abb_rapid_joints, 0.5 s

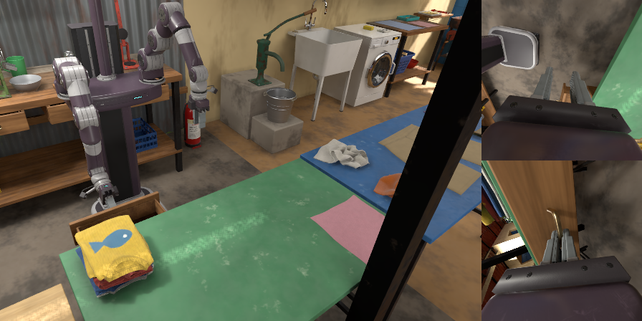R joints 4 84 44 65 -3 -78 -92, 501 -209 708, 91 -1 -42, -42 -1 -91, 9. L joints 4 43 -15 115 -1 37 -94, 467 220 1003, 1 1 -100, 100 -1 1, 36. Torso joints 759. Base. Camera 1655 -478 1709, -66 52 -55, 59 80 6
T_ROB_R: MoveAbsJ [4.1,83.5,44.1,64.8,-3.0,-77.6,-91.5], vmax, fine, tool0;
T_ROB_R: g_MoveTo 8.7;
T_ROB_L: MoveAbsJ [4.4,42.9,-15.1,115.0,-0.5,36.6,-94.4], vmax, fine, tool0;
T_ROB_L: g_MoveTo 35.8;
Set_torso [758.8];
Set_base [0.0,0.0,0.0];

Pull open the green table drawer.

T_ROB_R: MoveAbsJ [4.1,83.1,45.7,66.1,-3.3,-79.9,-91.5], vmax, fine, tool0;
T_ROB_R: g_MoveTo 0.0;
T_ROB_L: MoveAbsJ [4.4,42.9,-15.1,115.0,-0.5,36.6,-94.5], vmax, fine, tool0;
